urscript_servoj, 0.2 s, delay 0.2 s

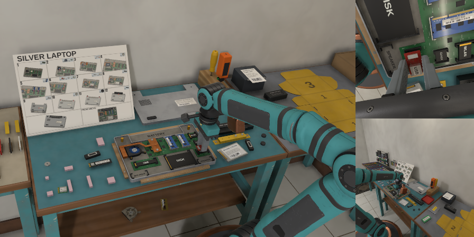R joints -5 -24 133 1 71 103, 391 34 46, 0 1 -100, 99 -13 0, 25. Camera -431 733 994, 65 -45 -62, -50 -86 11
servoj([-0.0954, -0.4250, 2.3183, 0.0120, 1.2433, 1.7945])
rq_move(198)

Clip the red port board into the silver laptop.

servoj([-0.0892, -0.4219, 2.3313, 0.0007, 1.2288, 1.7911])
rq_move(233)
